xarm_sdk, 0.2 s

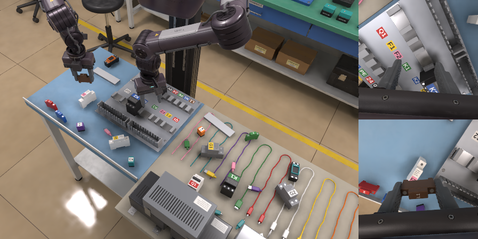R 385 -244 945, 0 0 -100, -36 93 0, 53. L 372 58 935, 0 1 -100, 68 -73 0, 56. Base. Camera 1033 427 1813, -57 -21 -80, -40 92 4
right.set_servo_cartesian([384.7, -243.7, 945.1, -179.9, 0.1, -158.8])
right.set_gripper_position(407)
left.set_servo_cartesian([371.5, 58.1, 934.7, -179.8, -0.4, 42.7])
left.set_gripper_position(430)
base.move(0.0, 0.0, 0.0)

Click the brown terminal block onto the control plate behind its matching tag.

right.set_servo_cartesian([364.9, -194.8, 944.2, -180.0, 0.0, -148.9])
right.set_gripper_position(333)
left.set_servo_cartesian([415.2, 86.9, 943.2, -179.7, -0.3, 33.0])
